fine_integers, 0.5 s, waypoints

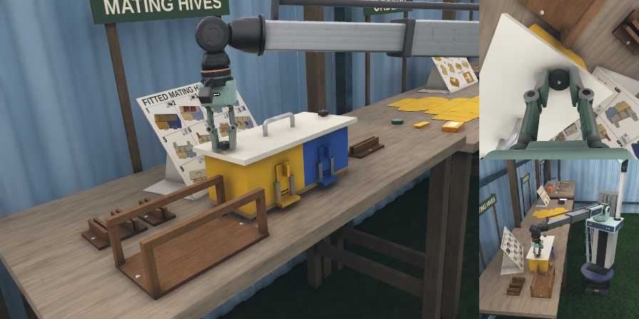R 1068 -91 175, 0 0 -100, 92 -39 0, 27. Camera 1206 748 408, -19 -93 -31, -97 23 -10
106778,-9113,17511,-26157,-17395,5,2660

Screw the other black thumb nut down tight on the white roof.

106789,-9126,17500,-31269,-2920,-2,0
